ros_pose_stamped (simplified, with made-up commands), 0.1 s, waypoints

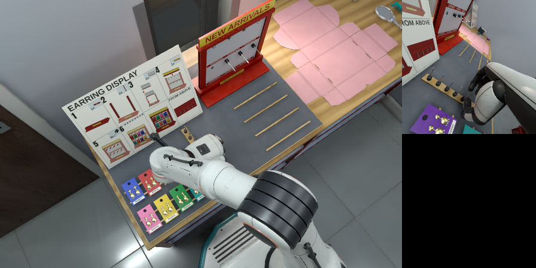R 514 5 47, 0 -7 -100, 0 -100 7, 11, tips 24 43 155, 25 89 157, 9 62 105, -14 57 94, -30 55 84. Base. Camera 259 200 1096, 30 -20 -93, -56 -83 0
pose: {position: {x: 0.5136, y: 0.0049, z: 0.0469}, orientation: {x: 0.999, y: 0.001, z: 0.000, w: 0.033}}
gripper: {position: 0.0110}
thumb: {thumb_x: 0.0244, thumb_y: 0.0428, thumb_z: 0.1547}
index: {index_x: 0.0251, index_y: 0.0888, index_z: 0.1571}
middle: {middle_x: 0.0091, middle_y: 0.0616, middle_z: 0.1053}
ring: {ring_x: -0.0143, ring_y: 0.0574, ring_z: 0.0935}
little: {little_x: -0.0303, little_y: 0.0554, little_z: 0.0845}
base: {forward: 0.0000, left: 0.0000, turn_left: 0.000}

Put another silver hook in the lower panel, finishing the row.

pose: {position: {x: 0.5132, y: 0.0054, z: 0.0248}, orientation: {x: 1.000, y: -0.001, z: 0.003, w: 0.027}}
gripper: {position: 0.0076}
thumb: {thumb_x: 0.0244, thumb_y: 0.0448, thumb_z: 0.1547}
index: {index_x: 0.0250, index_y: 0.0828, index_z: 0.1571}
middle: {middle_x: 0.0090, middle_y: 0.0614, middle_z: 0.1046}
ring: {ring_x: -0.0144, ring_y: 0.0574, ring_z: 0.0936}
little: {little_x: -0.0299, little_y: 0.0555, little_z: 0.0840}
base: {forward: 0.0004, left: 0.0000, turn_left: 0.001}
